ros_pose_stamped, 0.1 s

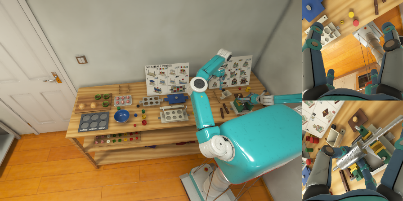R 405 -414 148, 68 -15 -71, -67 24 -70, 23, tips 0 -17 122, 98 0 107, 0 19 123, -95 0 108. L 468 -40 418, 1 0 -100, -1 -100 0, 126, tips 0 73 123, 73 0 123, 0 -73 123, -73 0 123. Base. Camera -183 633 1211, 62 -19 -76, -34 -94 -4
right_pose: {position: {x: 0.4051, y: -0.4136, z: 0.1476}, orientation: {x: -0.547, y: 0.747, z: -0.284, w: 0.250}}
right_gripper: {position: 0.0227}
right_thumb: {thumb_x: 0.0000, thumb_y: -0.0169, thumb_z: 0.1221}
right_index: {index_x: 0.0980, index_y: 0.0000, index_z: 0.1065}
right_middle: {middle_x: 0.0000, middle_y: 0.0191, middle_z: 0.1228}
right_ring: {ring_x: -0.0953, ring_y: 0.0000, ring_z: 0.1085}
left_pose: {position: {x: 0.4677, y: -0.0398, z: 0.4176}, orientation: {x: -1.000, y: 0.004, z: -0.003, w: 0.001}}
left_gripper: {position: 0.1261}
left_thumb: {thumb_x: 0.0000, thumb_y: 0.0727, thumb_z: 0.1231}
left_index: {index_x: 0.0728, index_y: 0.0000, index_z: 0.1231}
left_middle: {middle_x: 0.0000, middle_y: -0.0728, middle_z: 0.1231}
left_ring: {ring_x: -0.0728, ring_y: 0.0000, ring_z: 0.1231}
base: {forward: 0.0000, left: 0.0000, turn_left: 0.000}

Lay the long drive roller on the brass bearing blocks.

right_pose: {position: {x: 0.4034, y: -0.4123, z: 0.1353}, orientation: {x: -0.572, y: 0.725, z: -0.297, w: 0.245}}
right_gripper: {position: 0.0077}
right_thumb: {thumb_x: 0.0000, thumb_y: 0.0079, thumb_z: 0.1062}
right_index: {index_x: 0.0981, index_y: 0.0000, index_z: 0.1064}
right_middle: {middle_x: 0.0000, middle_y: -0.0165, middle_z: 0.0953}
right_ring: {ring_x: -0.0980, ring_y: 0.0000, ring_z: 0.1059}
left_pose: {position: {x: 0.4675, y: -0.0397, z: 0.4177}, orientation: {x: -1.000, y: 0.004, z: -0.003, w: 0.001}}
base: {forward: 0.0001, left: 0.0000, turn_left: 0.000}
